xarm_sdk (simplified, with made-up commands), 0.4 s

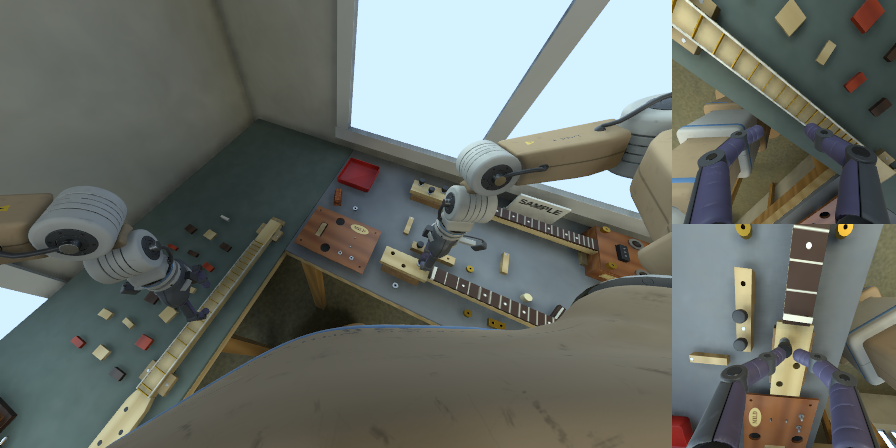R 264 -312 87, 0 0 -100, -80 60 0, 7, tips 0 -6 146, 0 18 146. L 296 250 102, 0 0 -100, 100 0 0, 47, tips 0 32 146, 0 -32 146. Base. Head -14 57. Camera 83 -18 646, 52 -13 -84, -25 -97 0
right.set_servo_cartesian([264.0, -312.4, 87.5, -179.9, -0.1, -127.0])
right.set_gripper_position(50)
right.move_thumb(0.0, -6.0, 146.1)
right.move_index(0.0, 18.0, 146.4)
left.set_servo_cartesian([295.5, 250.1, 102.0, -179.9, 0.1, 90.0])
left.set_gripper_position(317)
left.move_thumb(0.0, 32.1, 145.7)
left.move_index(0.0, -31.5, 146.5)
base.move(0.0, 0.0, 0.0)
head.move(-14.3, 57.3)

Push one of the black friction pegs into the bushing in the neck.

right.set_servo_cartesian([263.3, -311.8, 78.6, -180.0, -0.1, -127.0])
right.set_gripper_position(0)
right.move_thumb(0.0, -4.5, 145.8)
right.move_index(0.0, 11.3, 146.7)
left.set_servo_cartesian([295.4, 250.6, 101.9, -179.9, 0.1, 90.0])
left.set_gripper_position(320)
left.move_thumb(0.0, 32.5, 145.4)
left.move_index(0.0, -32.3, 146.4)
base.move(0.0, 0.1, 0.0)
